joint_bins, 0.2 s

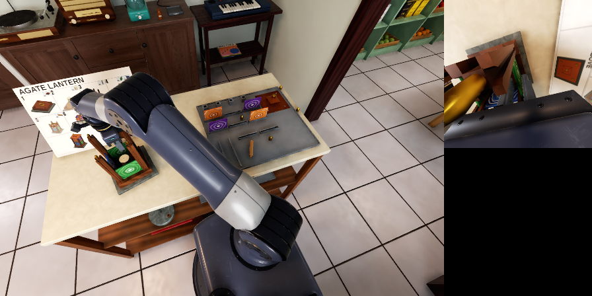R joints -37 63 49 0 68 -67, 548 369 113, 0 0 -100, 97 25 0, 19. Torso joints 535. Base. Camera 8 132 757, 52 -18 -84, -33 -94 0

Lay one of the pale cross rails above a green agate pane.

128 126 128 128 129 128 45 128 128 128 128
